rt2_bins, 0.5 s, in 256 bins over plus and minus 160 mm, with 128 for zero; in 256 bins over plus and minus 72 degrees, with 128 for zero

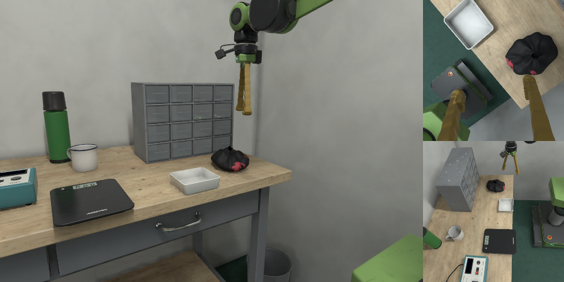R 116 -573 1127, 0 0 -100, -45 -89 0, 96. Camera 617 51 1211, -51 -83 -23, -85 53 1

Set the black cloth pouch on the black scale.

0 115 97 116 128 128 67 0
